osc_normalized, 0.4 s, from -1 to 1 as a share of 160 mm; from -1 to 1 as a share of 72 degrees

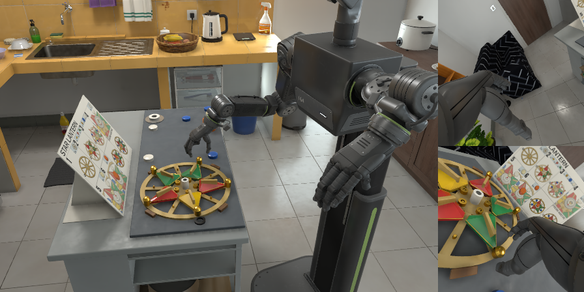R 384 -310 75, 0 0 -100, 100 -9 0, 54, tips 12 7 104, 20 73 105, 5 74 105, -8 34 56, -18 33 50. L 357 432 426, 0 0 -100, -100 0 0, 81, tips 13 10 103, 18 -89 104, 3 -90 105, -11 -90 102, -24 -88 86. Base. Camera 740 825 830, -31 -80 -52, -93 36 0

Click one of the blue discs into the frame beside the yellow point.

[-0.084, -0.491, 0.028, 0.000, 0.000, 0.000, -0.32, 0.000, 0.000, 0.000, 0.000, 0.000, 0.000, -0.002, -0.006, 0.002, 0.000, 0.000, 0.000, 0.000, 0.000, 0.000, 0.002, 0.000, 0.000, 0.000, 0.000, 0.000, -1.00, 0.000, 0.000, 0.000, 0.000, 0.000, 0.000, 0.000, 0.000, 0.000, 0.000, 0.000, 0.000, 0.000, 0.000, 0.000, 0.000, 0.000, 0.000]
